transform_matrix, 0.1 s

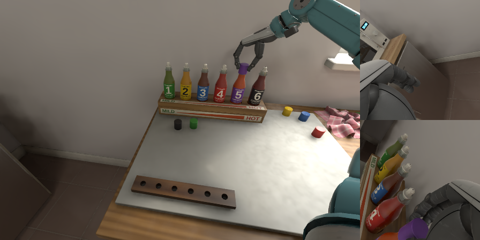R 528 -583 235, 7 1 -100, 96 26 7, 22, tips 14 29 124, 25 65 125, 6 67 124. L 401 399 322, 0 0 -100, -100 0 0, 96, tips 15 12 123, 21 -106 124, 4 -106 125. Base. Head -36 39. Camera 191 -48 447, 64 -45 -62, -58 -81 0
right matrix: -0.259 0.963 0.070 0.528 0.966 0.259 0.010 -0.583 -0.009 0.070 -0.997 0.235; gripper: 0.022; thumb: 0.014 0.029 0.124; index: 0.025 0.065 0.125; middle: 0.006 0.067 0.124
left matrix: 0.000 -1.000 0.003 0.401 -1.000 0.000 -0.003 0.399 0.003 -0.003 -1.000 0.322; gripper: 0.096; thumb: 0.015 0.012 0.123; index: 0.021 -0.106 0.124; middle: 0.004 -0.106 0.125
base: 0.000 0.000 0.000
head: -0.620 0.676

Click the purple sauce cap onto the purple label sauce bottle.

right matrix: -0.260 0.964 0.052 0.528 0.966 0.260 0.011 -0.584 -0.003 0.053 -0.999 0.230; gripper: 0.007; thumb: 0.020 0.068 0.105; index: 0.021 0.044 0.117; middle: 0.005 0.048 0.117
left matrix: 0.000 -1.000 0.002 0.402 -1.000 0.000 -0.001 0.398 0.001 -0.002 -1.000 0.323
